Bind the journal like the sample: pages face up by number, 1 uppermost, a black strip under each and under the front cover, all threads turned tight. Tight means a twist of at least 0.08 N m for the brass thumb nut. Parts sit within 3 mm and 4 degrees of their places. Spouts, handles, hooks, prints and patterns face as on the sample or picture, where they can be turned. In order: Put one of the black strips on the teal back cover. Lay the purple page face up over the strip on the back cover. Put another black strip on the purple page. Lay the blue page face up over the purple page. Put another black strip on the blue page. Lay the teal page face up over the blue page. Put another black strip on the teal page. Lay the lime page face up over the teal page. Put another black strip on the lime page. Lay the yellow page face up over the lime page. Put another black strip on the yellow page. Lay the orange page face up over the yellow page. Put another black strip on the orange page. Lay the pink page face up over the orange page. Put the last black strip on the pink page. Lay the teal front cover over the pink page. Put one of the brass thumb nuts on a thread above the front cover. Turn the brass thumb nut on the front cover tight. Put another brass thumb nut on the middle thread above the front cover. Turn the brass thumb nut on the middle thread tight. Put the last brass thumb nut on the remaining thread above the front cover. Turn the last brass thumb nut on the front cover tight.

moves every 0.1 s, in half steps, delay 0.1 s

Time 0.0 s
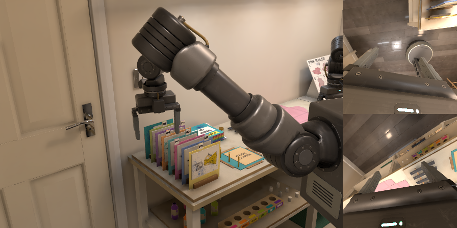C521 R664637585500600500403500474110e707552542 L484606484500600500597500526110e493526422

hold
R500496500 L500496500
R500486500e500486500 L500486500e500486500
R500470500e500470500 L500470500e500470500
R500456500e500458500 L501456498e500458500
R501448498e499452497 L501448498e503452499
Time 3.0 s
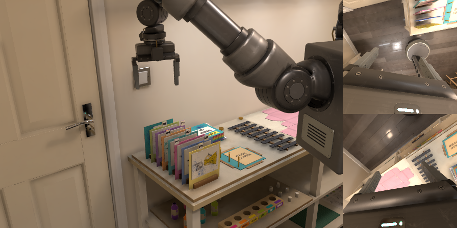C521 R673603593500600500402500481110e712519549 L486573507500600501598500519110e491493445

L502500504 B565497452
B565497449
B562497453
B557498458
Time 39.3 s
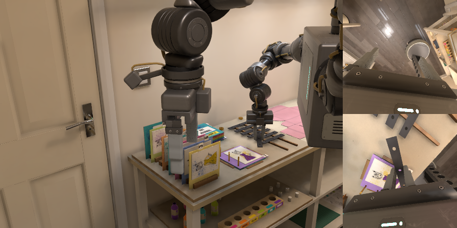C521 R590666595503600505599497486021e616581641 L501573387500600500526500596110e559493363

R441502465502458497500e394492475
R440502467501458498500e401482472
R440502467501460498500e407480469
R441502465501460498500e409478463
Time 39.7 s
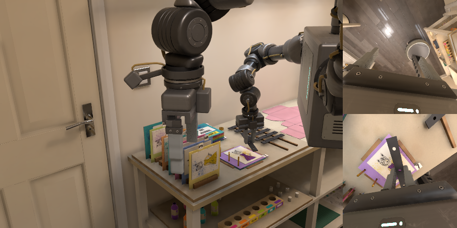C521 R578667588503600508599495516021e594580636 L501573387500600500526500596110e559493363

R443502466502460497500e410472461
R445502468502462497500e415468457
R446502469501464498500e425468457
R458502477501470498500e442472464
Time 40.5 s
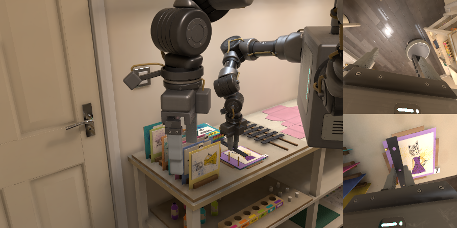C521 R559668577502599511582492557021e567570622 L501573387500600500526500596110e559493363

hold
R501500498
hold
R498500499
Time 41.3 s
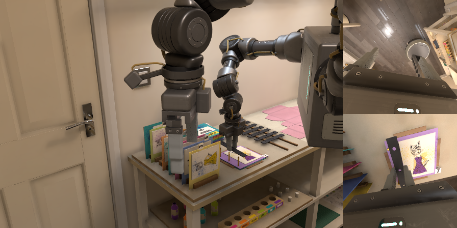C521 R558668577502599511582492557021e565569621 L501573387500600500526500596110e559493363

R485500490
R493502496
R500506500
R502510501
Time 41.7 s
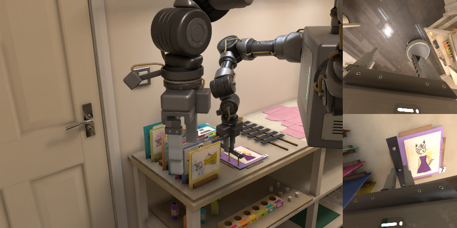C521 R554668575502599511582492557021e563569618 L501573387500600500526500596110e559493363

R502514501
R499518502
R500528500496500502500
R500536500491500503500
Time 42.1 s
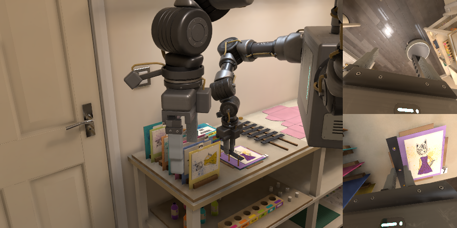C521 R555671575502599511582492557021e563571618 L501573387500600500526500596110e559493363

R500542500486500503500
R500540500486500503500
R500528500489500502500
R500514500
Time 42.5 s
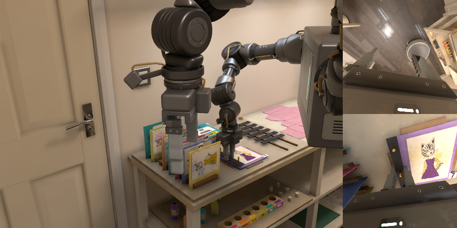C521 R555679575501600504582497557021e569577622 L501573387500600500526500596110e559493363

R501506498497500501500
R500502500
hold
hold
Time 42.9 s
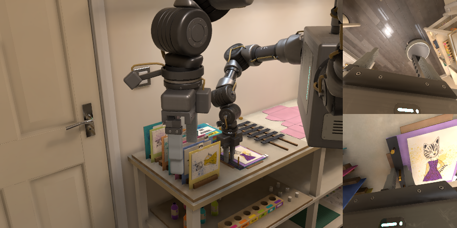C521 R555681575500600501582500557021e571579624 L501573387500600500526500596110e559493363

R500498500500500500510
R500498500500500500507
hold
hold
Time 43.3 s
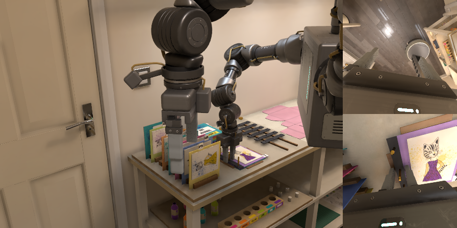C521 R555680575500600501582500557031e571578624 L501573387500600500526500596110e559493363

hold
R500490500
R500474500
R498450499500498500500e492460504
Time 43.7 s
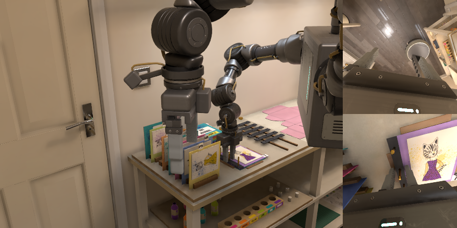C521 R555679575500600501582500557028e571578624 L501573387500600500526500596110e559493363

R496434495500494500500
R488426489500484500500
R480430484500476500500
R472434477500468500500
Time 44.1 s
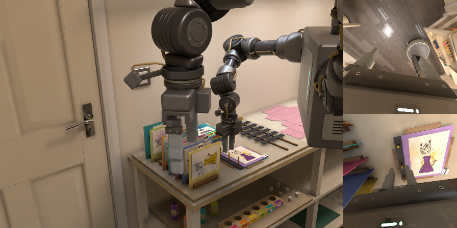C521 R553666573499600500578500563028e570569625 L501573387500600500526500596110e559493363

R469436474501462498500
R466438472501458498500
R466438472500458500500
R466438472498458499500e475446473
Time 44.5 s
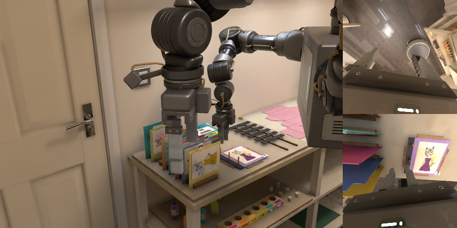C521 R546653568500600501558500582028e564559620 L501573387500600500526500596110e559493363

R466440475500460500500e476444472
R465438474500460500500e476430467
R467442473500460500500e479432464
R466452472500460500500e481446468
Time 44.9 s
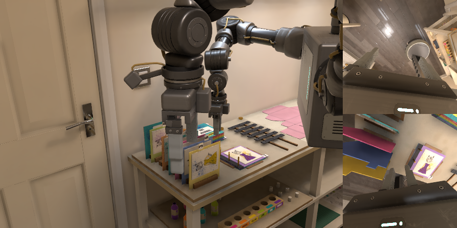C521 R539640563499600500532500595028e559547615 L501573387500600500526500596110e559493363

R464464471500460500500
R461480472498458499500
R461490472500458500500
R461498472500460500500
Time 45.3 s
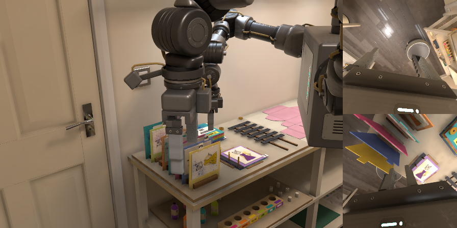C521 R532633557500600500503500600028e555539608 L501573387500600500526500596110e559493363

R461498469500460500500
R462498467500460500500
R461498469500460500500
R461498469500460500500
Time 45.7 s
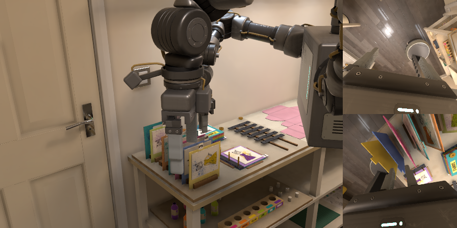C521 R524633550500600500474500597028e549538601 L501573387500600500526500596110e559493363

R464500471500460500500
R466506475499464502500
R471512478500470500500e484500470
R481518485500480500500e487506477
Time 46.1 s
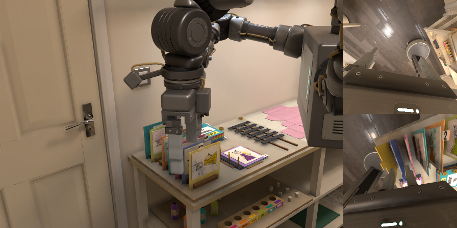C521 R516634545500600500449500586028e545538593 L501573387500600500526500596110e559493363

R488518492500488500500e492508487
R497514498
R500508500
R502504501
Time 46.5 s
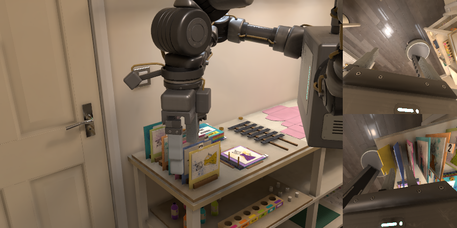C521 R514637543500600500442500582028e543540589 L501573387500600500526500596110e559493363

hold
hold
R500510500
R500520500
R502538501
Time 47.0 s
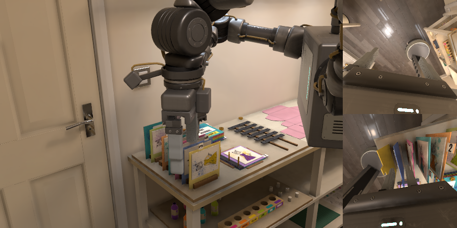C521 R514638543500600500443500582028e542541589 L501573387500600500526500596110e559493363

R500550500
R500552500
R500542500
R502524501
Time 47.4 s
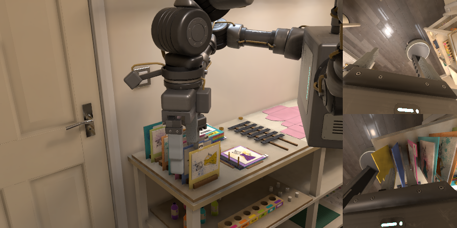C521 R514647543501600500443500582028e541547588 L501573387500600500526500596110e559493363

R503510499
hold
hold
R498500499499500502472
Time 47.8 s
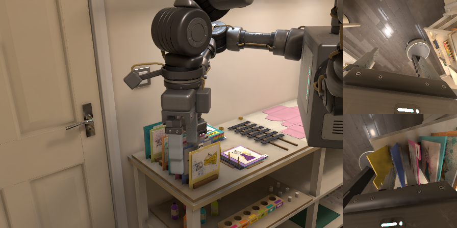C521 R515650543500600500443500582028e541550588 L501573387500600500526500596110e559493363

hold
R500500500500500500500
hold
hold
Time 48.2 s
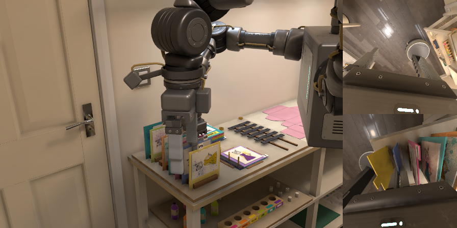C521 R514650543500600500443500582004e541550589 L501573387500600500526500596110e559493363

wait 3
R500488500
R500476500
R500454500
R503438502
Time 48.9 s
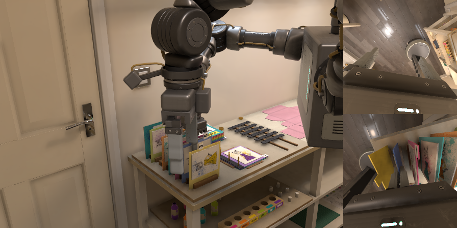C521 R514648543500600500443500582004e541548589 L501573387500600500526500596110e559493363

R508426506
R517424511
R537430525e531442533
R557438541
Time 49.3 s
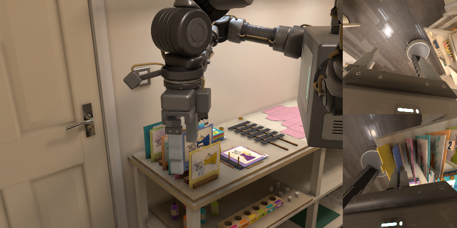C521 R516634544500600500443500582004e544539591 L501573387500600500526500596110e559493363

R577456554
R588472562
R597488568
R596496569
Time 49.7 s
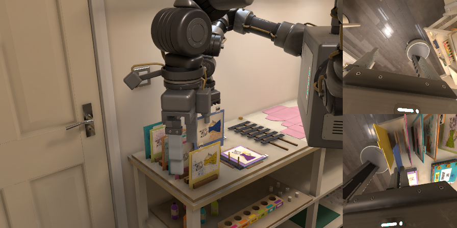C521 R530625554499600500443500582004e554530604 L501573387500600500526500596110e559493363

R590502563498504499500e571502574
R580506556493506500500e581508576
R566510545484512502500
R551514535478516504500
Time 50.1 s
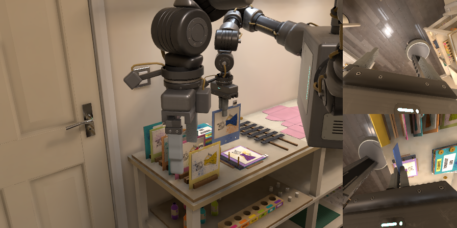C521 R548624567499600498444501583004e569531620 L501573387500600500526500596110e559493363

R540516527474520507500
R533518522469524506500
R528518519468526508500
R527516518468524508500
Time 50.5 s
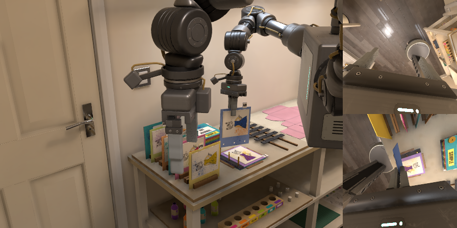C521 R557628573494598480456515589004e591540636 L501573387500600500526500596110e559493363

R527516518468524508500
R528516519468524508500
R527516521468526508500
R527514521468526508500
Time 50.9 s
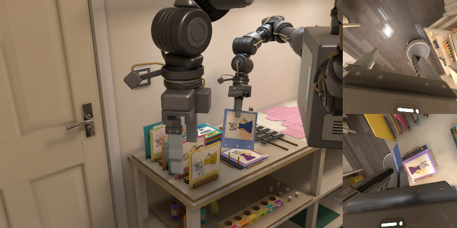C521 R563631576483590461471534589004e618552644 L501573387500600500526500596110e559493363

R527514521468524508500
R525514520468524508500
R524516521468524508500
R523516520468526508500
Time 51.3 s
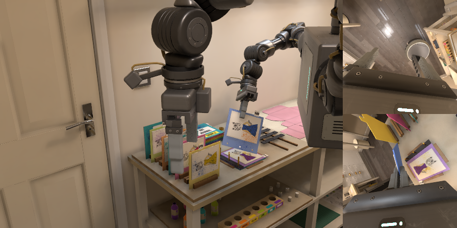C521 R568634581470578445484552584004e643560643 L501573387500600500526500596110e559493363

R518520519467526507500
R515524517467524507500
R510528517468524508500e523496494
R508530517468526508500e506492499
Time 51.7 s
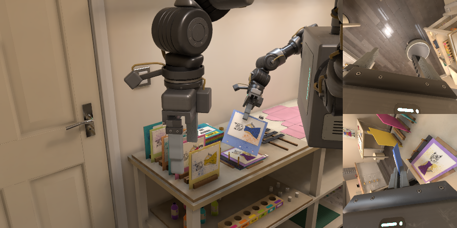C521 R572638585456563435495570571004e657562640 L501573387500600500526500596110e559493363

R506532516468526508500e484498506
R505534518468526508500e471504512
R505532518468526508500
R505532518468526508500
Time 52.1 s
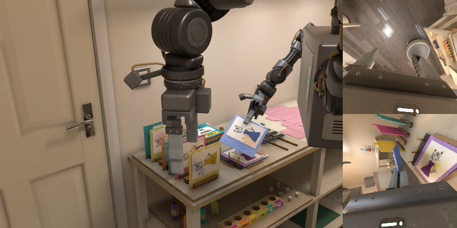C521 R574645588442545432502584554004e655562640 L501573387500600500526500596110e559493363

R505532518470524509500e441544509
R505532518470526509500e445564504
R505532518470526509500e455580496
R505532518470524509500e467588488
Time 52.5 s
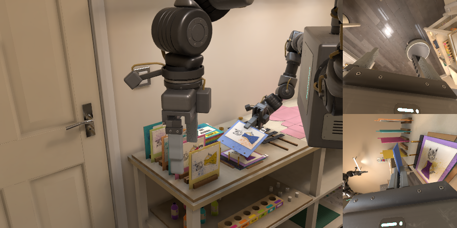C521 R575652592428527436505594534004e644570642 L501573387500600500526500596110e559493363

R503530514476518508500e480582484
R501530510482514505500e491570482
R498526506
R499524502497504501500
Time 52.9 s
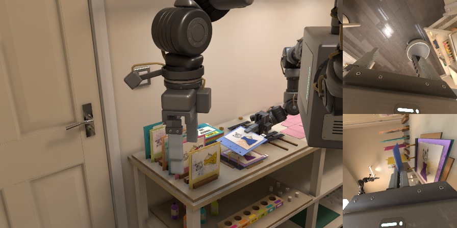C521 R576659595419513442504599516004e639586639 L501573387500600500526500596110e559493363

R498514499
R498508499
hold
hold
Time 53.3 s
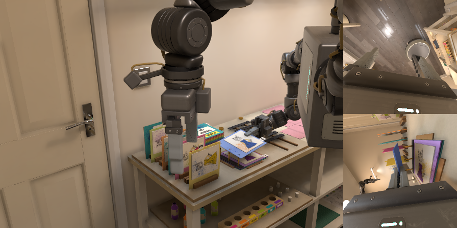C521 R576662595418512444505599515004e639590638 L501573387500600500526500596110e559493363

hold
R500500500499500502500
R497502501
R497506501499502502500
R498508499
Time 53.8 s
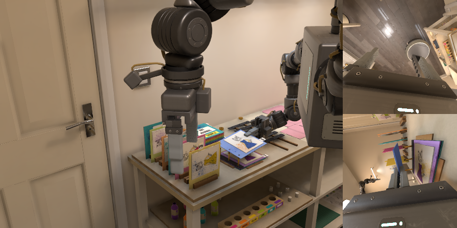C521 R576662595418512444504599515004e638591638 L501573387500600500526500596110e559493363

R501510498
R500512500
R500516500e504512493
R498518499501500496500e508508496
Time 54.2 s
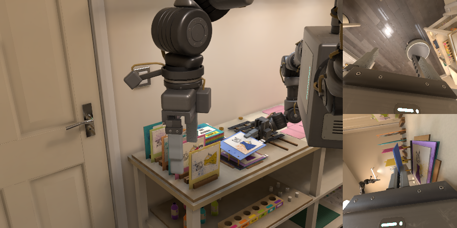C521 R576665595418511444504599514004e638594637 L501573387500600500526500596110e559493363

R498520499499500487500
R497520501500502483500
R496526499500502478500
R493522500500502478500
